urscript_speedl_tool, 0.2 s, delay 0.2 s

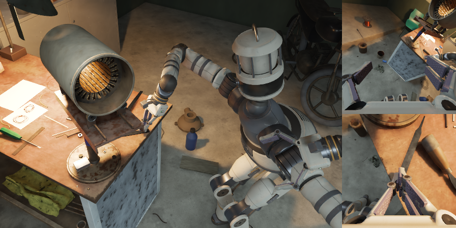R -78 858 874, -41 89 -21, -60 -9 79, 0. L 292 612 498, -85 52 7, -18 -43 88, 120. Camera 885, 3 66 75, 100 -4 0

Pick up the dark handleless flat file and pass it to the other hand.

speedl(in_tool([0.054, 0.021, -0.031, 0.01, -0.31, 0.25]), a=5) # right
rq_move(174) # right
speedl(in_tool([0.000, 0.000, 0.000, 0.00, 0.00, 0.00]), a=5) # left
rq_move(0) # left
